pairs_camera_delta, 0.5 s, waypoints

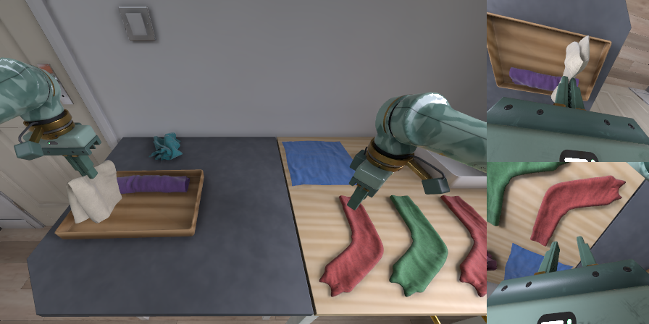R 266 85 455, 0 73 68, -76 44 -48, 35. L -374 26 475, 1 75 67, -100 0 1, 3. Base. Head 0 42. Camera 501, 0 -74 -67

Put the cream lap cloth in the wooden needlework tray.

R: position x=+0 y=+0 z=+0 | L: position x=-47 y=+9 z=+9 rotation rx=+0.1 ry=-0.1 rz=+0.0 grip=+2 | base forward=+0 left=+0 turn_left=+0.0
